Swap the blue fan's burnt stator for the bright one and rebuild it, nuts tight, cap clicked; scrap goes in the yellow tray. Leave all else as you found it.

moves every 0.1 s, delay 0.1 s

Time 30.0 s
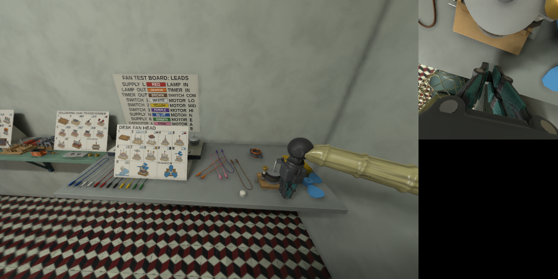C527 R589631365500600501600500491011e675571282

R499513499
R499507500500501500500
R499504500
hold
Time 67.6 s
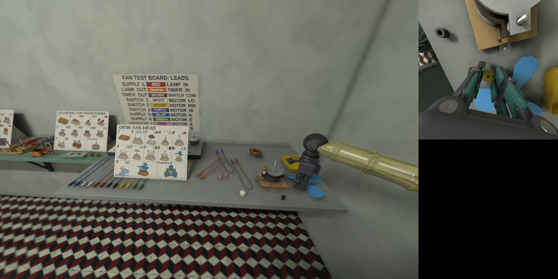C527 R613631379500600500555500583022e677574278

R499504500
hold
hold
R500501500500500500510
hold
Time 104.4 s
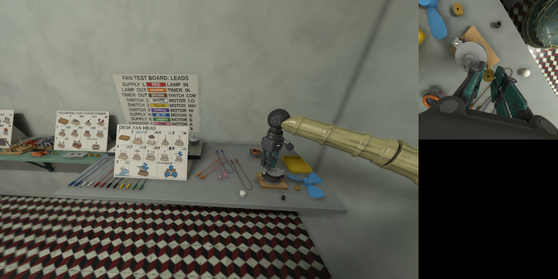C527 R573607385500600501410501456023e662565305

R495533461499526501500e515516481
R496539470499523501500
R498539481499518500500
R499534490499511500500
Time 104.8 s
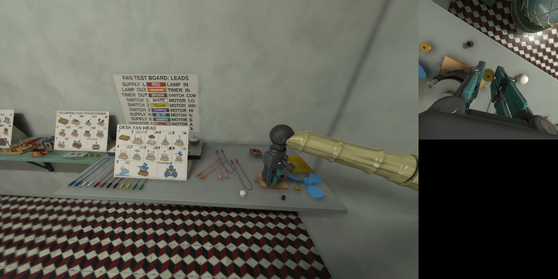C527 R571619371500600501401500488023e666570299

R499528496
R500520499
R499511500
R499504500
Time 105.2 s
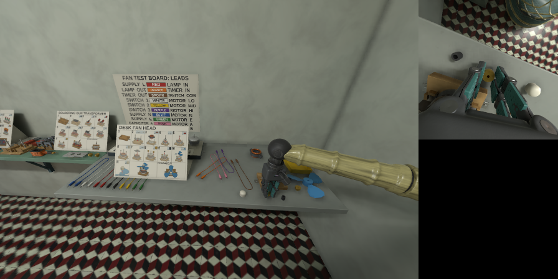C527 R571632369500600500400500497023e667574298

R499502500
hold
hold
R500500500
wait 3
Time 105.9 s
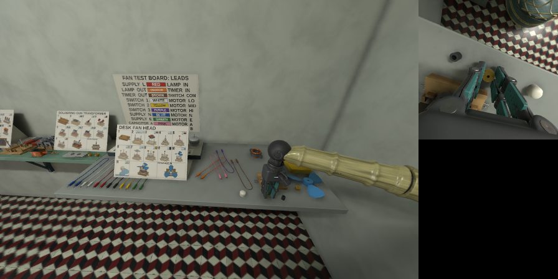C527 R571632369500600501400500497023e668574298

R499500500500500500510
R499500500500500500509
hold
hold
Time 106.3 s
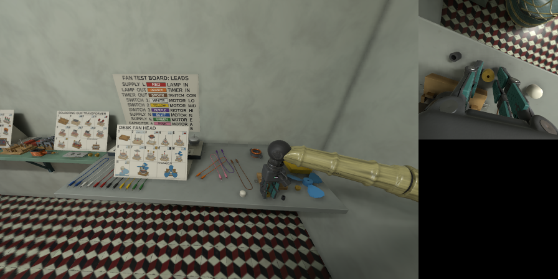C527 R571633369500600500400500497032e667574298

hold
R500497500
R500494500
R499488500
R499481500500501500506
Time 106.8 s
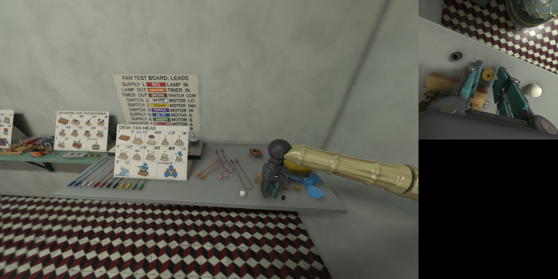C527 R571630369500600501400500497032e667573298

R500470501500510500500
R502461503500523500500
R505454508500537500500e497484501
R508451514500549500500e495482503
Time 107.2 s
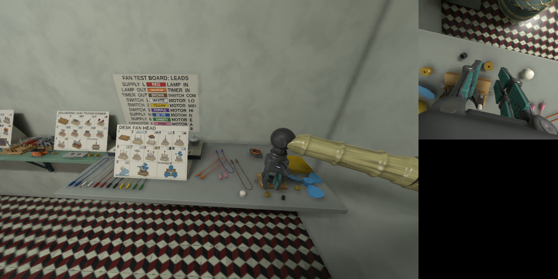C527 R572617370499600501402499521038e667569298

R512454521500554500500e494480504
R516459528499555500500e492482507
R519469534499555500500e492485508
R521480536500554499500e492489509
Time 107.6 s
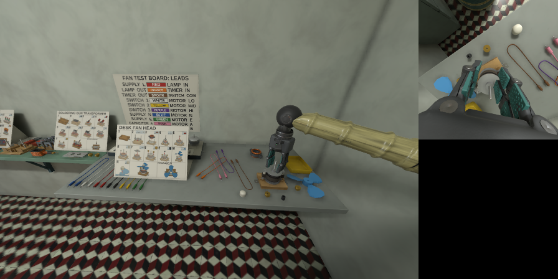C527 R579597382499600500456499590038e664559300

R518495530500545499500e494496508
R513509522500533499500
R508522512501518499500
R503529504501507500500
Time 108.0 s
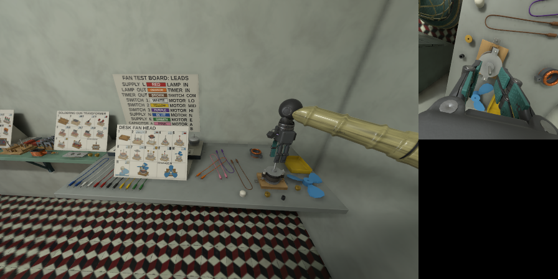C527 R585599392500600500505500600038e662559303

R499528500501501500500
R499523500
R499516500
R500509499
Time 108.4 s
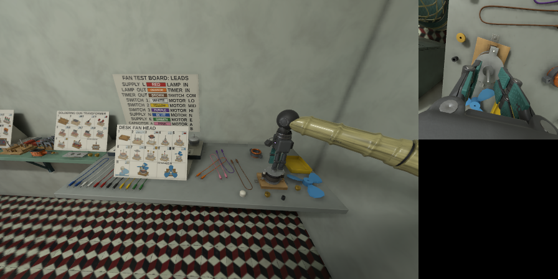C527 R585610392500600501506499600038e663562302

R499503499
hold
R499500500
hold
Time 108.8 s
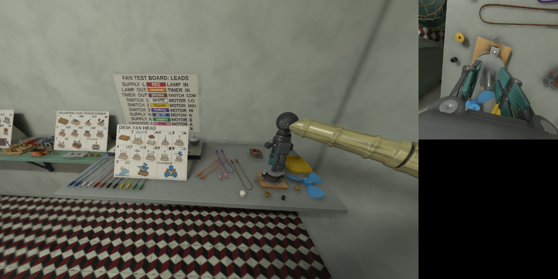C527 R585611392500600501506499600038e663563302

hold
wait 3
R499505500
R499510500
R499510500
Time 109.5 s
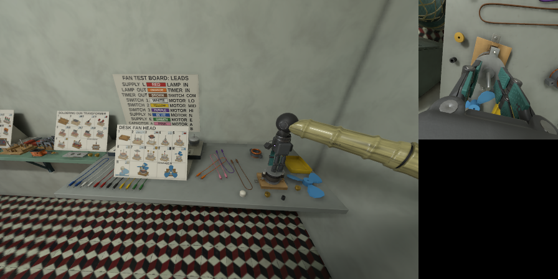C527 R585612392500600501506499600038e663563302

R500507500
R500504500
hold
hold
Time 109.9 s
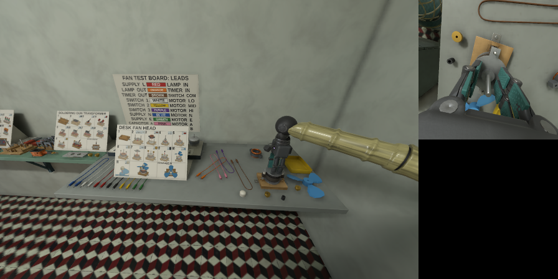C527 R585615392500600501506499600038e663564302

R499500500500500500462
hold
hold
hold
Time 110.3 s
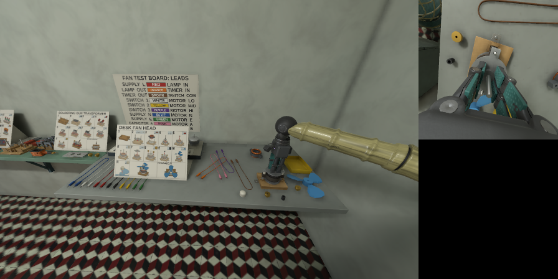C527 R585615392500600501506499600021e663564302

R499499499
hold
hold
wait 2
R500492500
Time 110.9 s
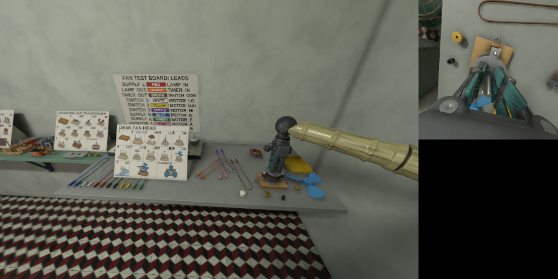C527 R585615392500600501506499600021e663564302

R500484500
R499474500
R499467499e497492502
R499463499
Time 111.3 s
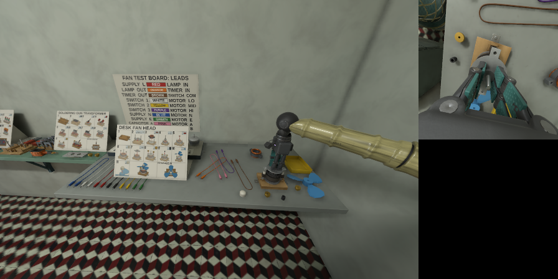C527 R585607392500600501506499600021e663561302

R499465501
R498469507
R495475513
R493488525
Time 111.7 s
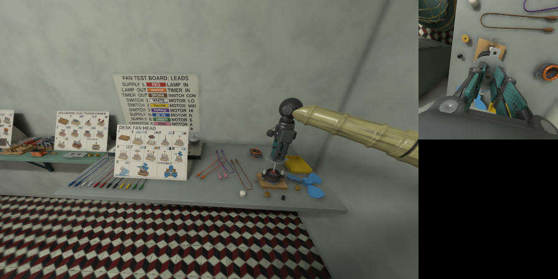C527 R585593394500600501506499600021e660556305

R491501536
R490516540500499500500
R490525538e481508525
R491534532e484515523
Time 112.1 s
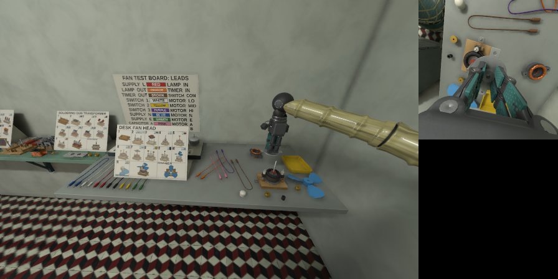C527 R581595409500600500505501600021e651556316

R493539527
R494543521
R495545516
R497543510
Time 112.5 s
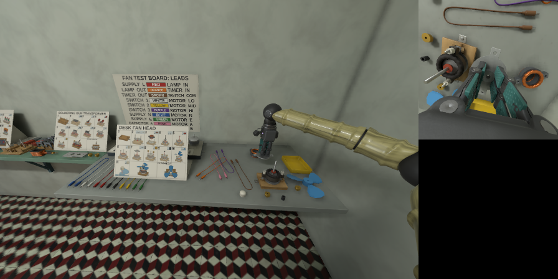C527 R578612420500600500505500600021e646563323

R499538505
R500532500501499500500
R500527499
R500520500e501511501
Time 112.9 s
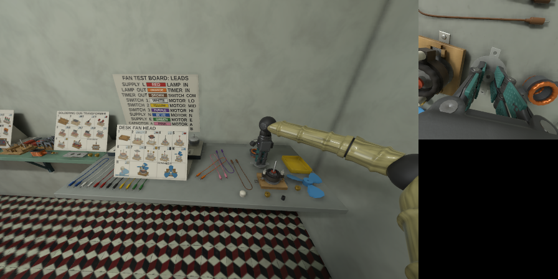C527 R578628422500600501504499600021e646568324

R499515500e501509500
R499509500e500506501
R500504499
R500501499
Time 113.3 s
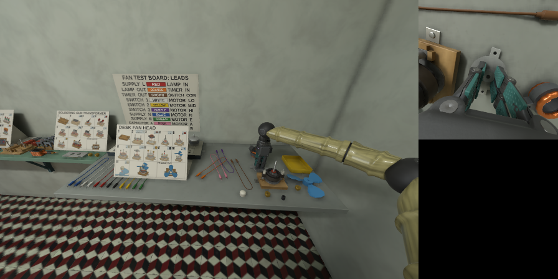C527 R578633422500600501504499600021e646570324

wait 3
R499501500
R499503500
R500499500
hold
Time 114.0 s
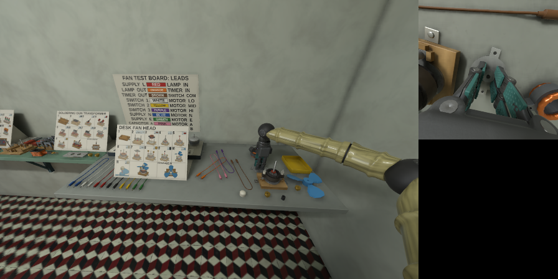C527 R578634422500600501504499600021e646571324

hold
hold
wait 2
R499500499500500500517
hold
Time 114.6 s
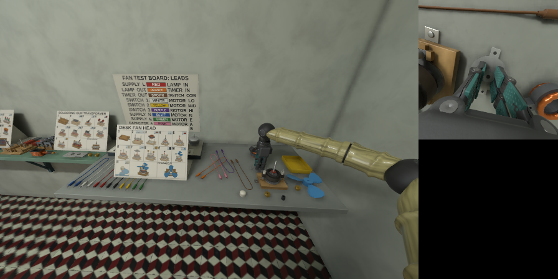C527 R578634422500600501504499600021e646570324

hold
hold
R500498500
R500492500
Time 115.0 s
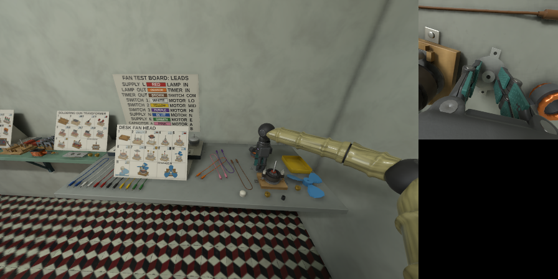C527 R578634422500600501504499600038e646570324

R500483500500500500488
R500470498
R502459496
R506452490
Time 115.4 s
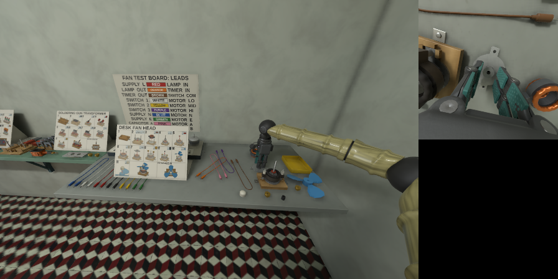C527 R578625421500600501504499600026e647565322

R510450485500501499500
R515451478e514485481
R519455473e518489477
R525463467
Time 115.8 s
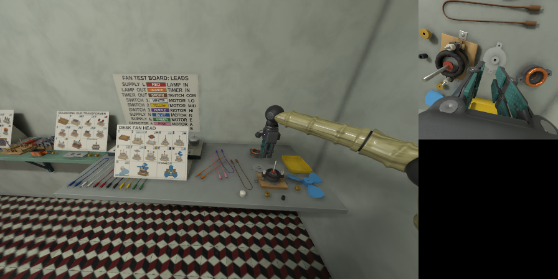C527 R584604414500600502505498600026e653559315

R528472463
R528489461
R527506462
R521523471499501500500
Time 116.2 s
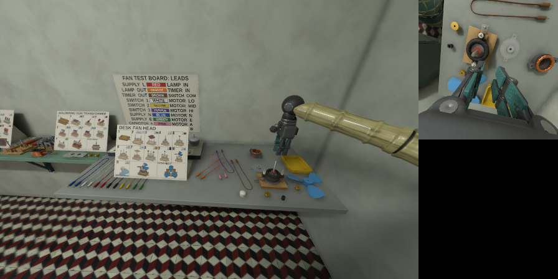C527 R595595399500600502505498600026e664559300

R514532482
R506531491e508515491
R502524496
R500515498
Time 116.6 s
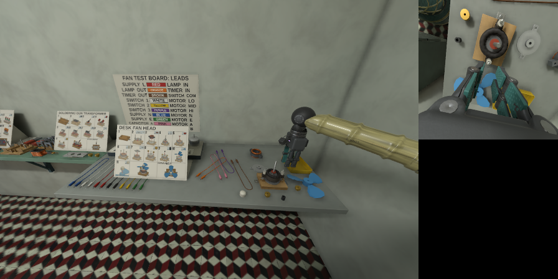C527 R600607391500600501506499600026e669565294

R500508499
R499503500
hold
hold
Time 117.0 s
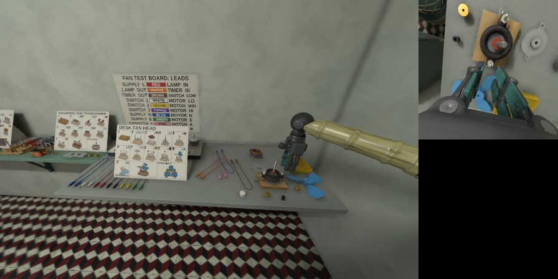C527 R600611391500600501506499600026e669565294

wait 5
R500504499
R500509500
R500515500
R500518500
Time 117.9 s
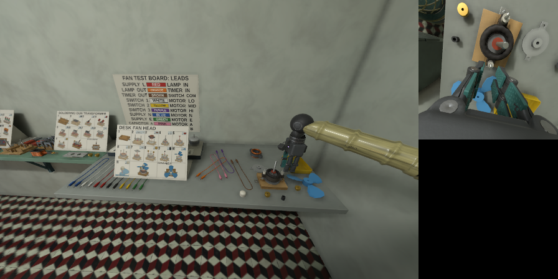C527 R601613391500600501506499600026e669566294

R500516500
R500510500
R499504500
R499501499
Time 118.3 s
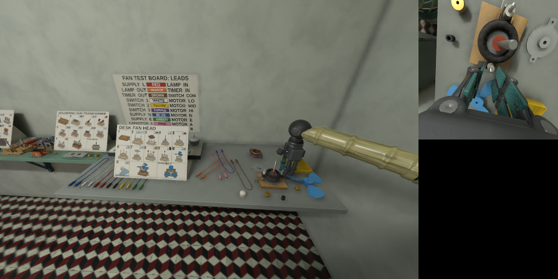C527 R601619391500600501506499600026e669568293

hold
R499499500499500500483
R499499500
hold
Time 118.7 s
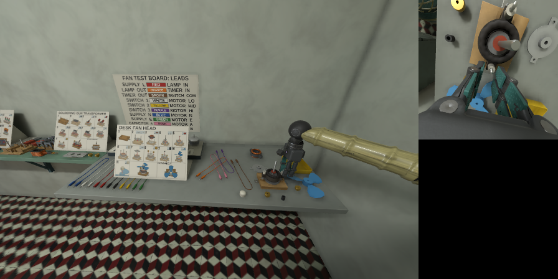C527 R601619391500600500506500600025e669568294

hold
hold
R500500500500500500495
hold
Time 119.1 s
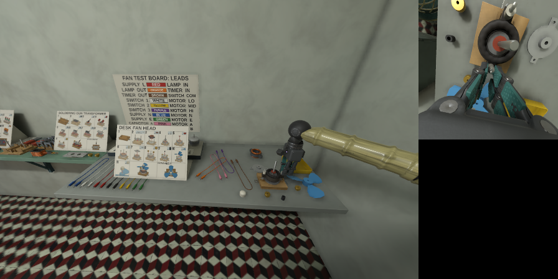C527 R601619391500600500506500600013e669568294

hold
R499499500
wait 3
R499499500
hold
hold
R500493500
R500486500
R499477499
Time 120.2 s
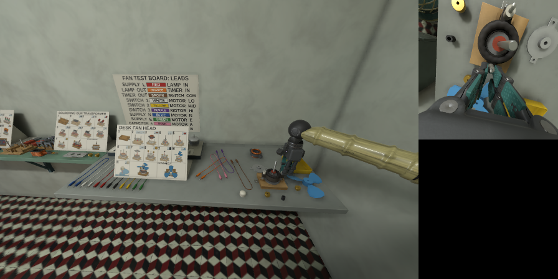C527 R601617391500600500506500600013e669567294

R499472498500502500500
R499476492500509500500e502496495
R500486483500518500500e506501489
R501500472500530500500
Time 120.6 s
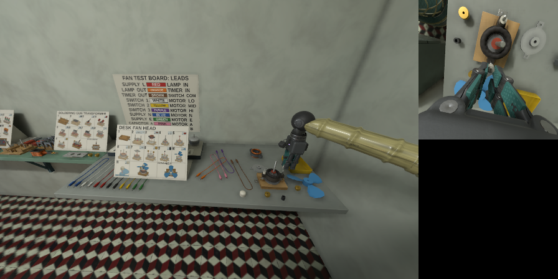C527 R601608390500600501512499599013e669564293

R501511463500539500500
R501521459500543500500
R501528460499543500500
R500534466499543501500
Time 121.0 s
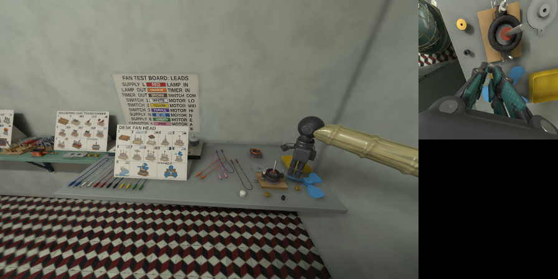C527 R601614374500600502567499575013e676568279

R500538475499542501500e510516479
R500535486499535500500e505513490
R500529495500525500500e502509496
R499520500500513500500
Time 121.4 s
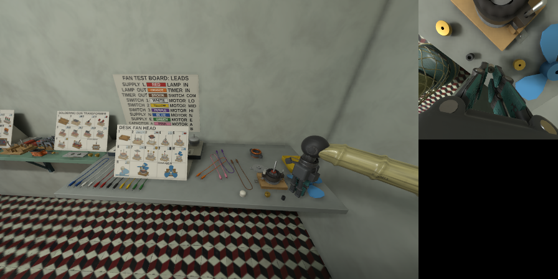C527 R602627365500600500595500532013e679573274

R499513500
R499507500
R499504500
hold
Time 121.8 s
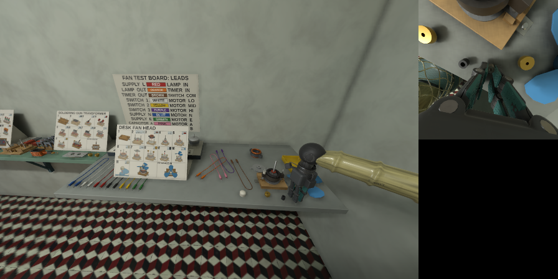C527 R601634365500600500598500521013e679574274

R500500500
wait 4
R499501500
R499503500
R500500500
hold
hold
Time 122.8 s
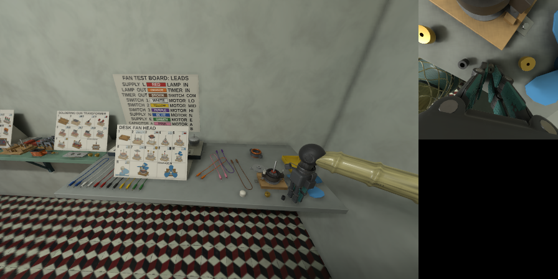C527 R602634365500600501598500521013e679574274

hold
hold
hold
R499500499500500500513
hold
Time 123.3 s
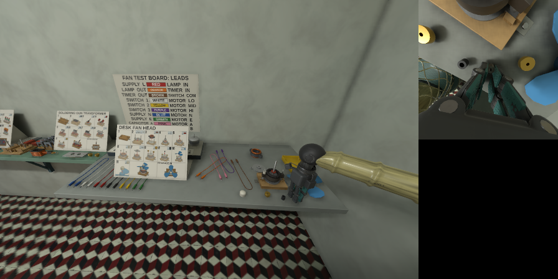C527 R602634365500600500598500521013e679574273

hold
hold
R499497500
R499489500
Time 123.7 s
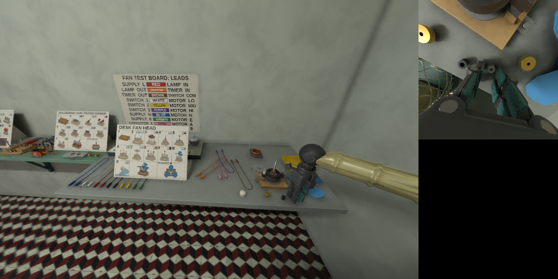C527 R601634364500600500598500521026e679574273

R499480500501501500500
R499470501501508500500
R497462502500515500500
R490457507500524500500
